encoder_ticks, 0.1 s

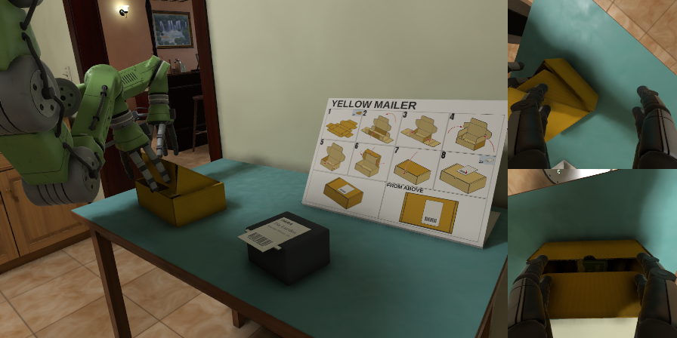R joints -47 -8 29 101 106 149 76, 383 51 110, 25 -3 -97, 11 99 0, 126, tips 18 -74 147, 18 74 146, -18 75 146, -18 -74 147. L joints 3 1 66 37 125 151 -23, 518 190 125, -16 -13 -98, 76 62 -21, 126, tips 18 74 147, 18 -74 147, -18 -75 146, -18 74 147. Torso joints 724. Base. Camera -49 -793 388, 67 68 -29, 70 -71 -8
1513,1959,2380,3200,3255,3743,2913,126,18,-74,147,18,74,146,-18,75,146,-18,-74,147,2083,2060,2804,2467,3475,3763,1781,126,18,74,147,18,-74,147,-18,-75,146,-18,74,147,724,0,0,2048

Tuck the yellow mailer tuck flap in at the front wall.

1505,1963,2346,3213,3282,3708,2955,126,18,-74,147,18,74,146,-18,74,147,-18,-74,147,2083,2026,2830,2462,3499,3729,1804,126,18,74,147,18,-74,147,-18,-74,146,-18,74,147,721,0,0,2048
